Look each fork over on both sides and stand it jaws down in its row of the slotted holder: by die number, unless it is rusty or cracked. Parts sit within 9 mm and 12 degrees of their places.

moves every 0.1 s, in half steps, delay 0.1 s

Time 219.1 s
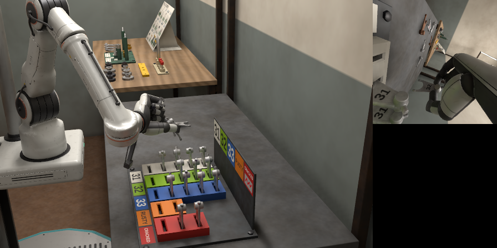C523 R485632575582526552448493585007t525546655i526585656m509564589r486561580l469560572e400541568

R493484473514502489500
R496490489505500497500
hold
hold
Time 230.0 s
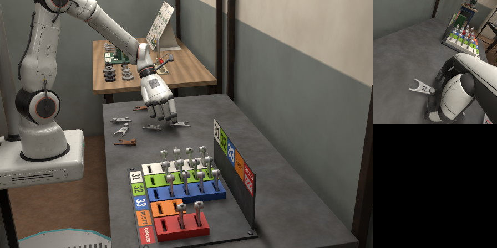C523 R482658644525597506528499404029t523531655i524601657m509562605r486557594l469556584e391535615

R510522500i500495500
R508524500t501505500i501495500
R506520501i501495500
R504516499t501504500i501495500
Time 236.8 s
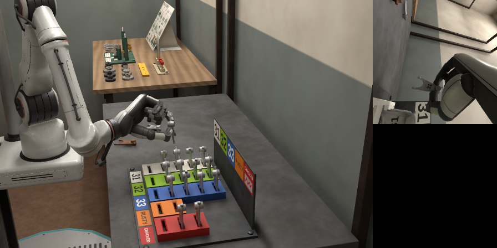C523 R484631565596526509501464593007t525545654i526584657m509564589r485560580l469560572e390537574

R427524429456472515500
R442524426460474514500
R467524439471480510500
R488524460485488507500
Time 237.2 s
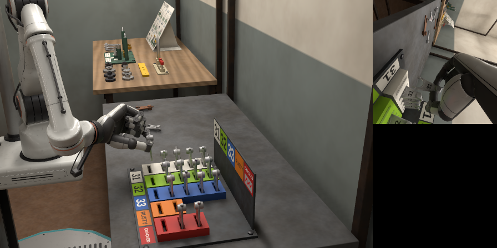C523 R469637550591537519483492598007t525545654i526584657m509564589r485560580l469560572e385537571

R500516482493494504500
hold
hold
hold
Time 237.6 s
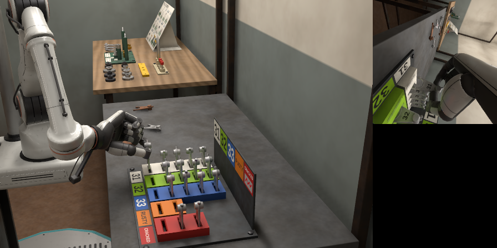C523 R469640547590539521479496598007t525545654i526584657m509564589r485560580l469560572e387539566

R500500500
hold
hold
R503502504498498502500
R505508503
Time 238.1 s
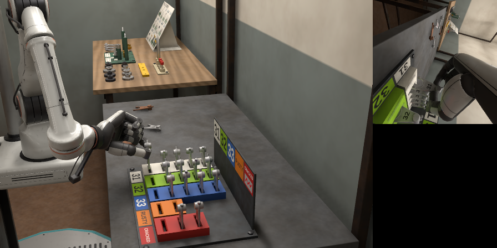C523 R469640547589540521479496598007t525545654i526584657m509564589r485560580l469560572e387538567

R502510502498498500500
R500510500
R498510502
R498510502
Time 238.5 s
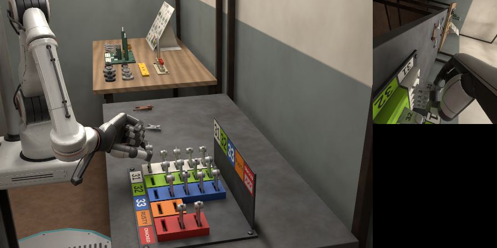C523 R470643547589540522478497597007t525545654i526584657m509564589r485560580l469560572e388539565

R498510502
R500510500
R500510500
R500510500
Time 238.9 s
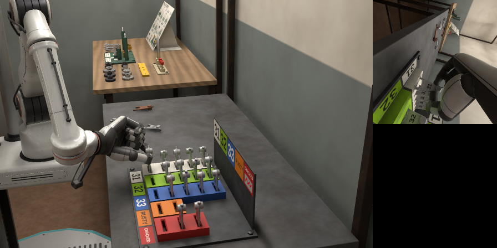C523 R469645547589540522478497597007t525545654i526584657m509564589r485560580l469560572e389540564

R500510502
R500508502
R498508502
R498508500
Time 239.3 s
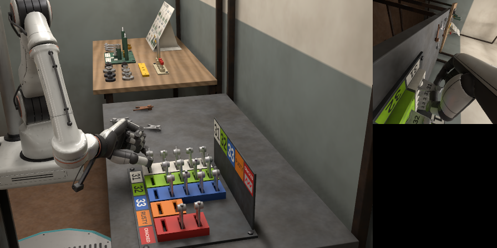C523 R470647547589540522478497597007t525545654i526584657m509564589r485560580l469560572e390541563

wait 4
R500500502
hold
R501502504
hold
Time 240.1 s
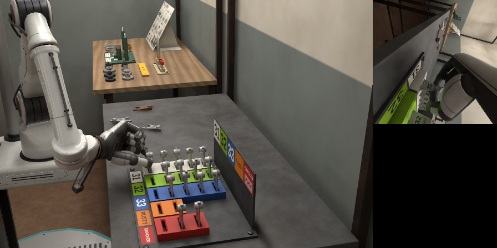C523 R470648547589540521478497597007t525545654i526584657m509564589r485560580l469560572e390541562

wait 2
Rt501506498i501493497
Rt500501500i500499500
Rt500499500i500501500
Rt500499500i500501500
Rt500498500i500502500
Rt501498500i500502500
Rt500493500i499510499m500499505r500499502l501498503
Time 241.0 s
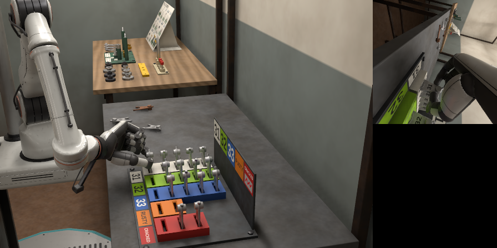C523 R470649547589540521478497597011t524543655i525586657m509564589r485560580l469560572e390541562

R498496500t499488502i498514499m500499508r500499505l500498504
R487486496t498489504i498513500m500499508r500499505l501497508
R475474497500500502500t499495501m500500509r500498509l500499504
R462462514502502512500m500499508l501499503
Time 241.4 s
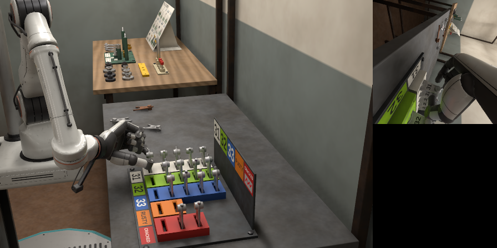C523 R469648547589540521478497597028t523532656i523599657m509563596r486559584l469557577e389541562

R458458535505506525500m500499507r500499507l501500502
R471466561505510538500r500500503
R488480584507512547500r500500503l500500502
R501492596510514549500l500500502
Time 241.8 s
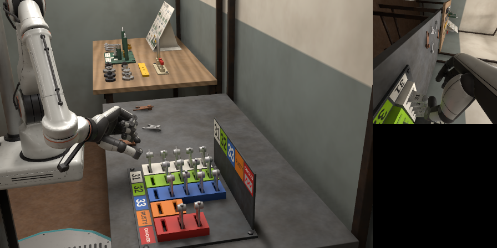C523 R461641553581555518484491598029t523531656i523601657m509562605r486557592l469557581e382534577

R507498598510514549500l500500502
R511502598509516547500l501500502
R514506599509518547500
R516510601511518547500l501499501
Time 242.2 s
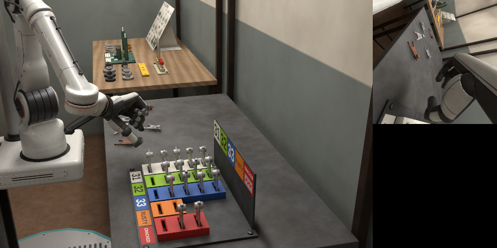C523 R461641574557581513501483599029t523531656i523601657m509562605r486557594l469557583e373531595

R520512598513516544500
R521514596513516544500l500499501
R523518595511518545500
R525522595511518545500
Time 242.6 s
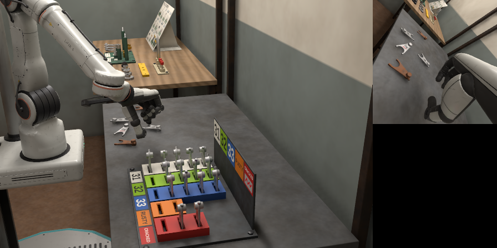C523 R463645595527595513522481596029t523531656i523601657m509562605r486557594l470556584e371531598

R525526597511516545500
R527528596511516545500l501500500
R527532596509518545500
R525532593507518544500
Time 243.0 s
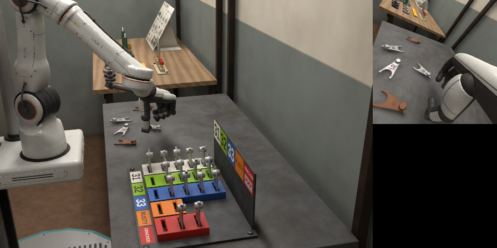C523 R467651616494598517540487591029t523531656i523601657m509562605r486557594l469555584e382532595

R519528584506516540500
R512522561506512529500
R505516538505508515500
R502508518503506505500
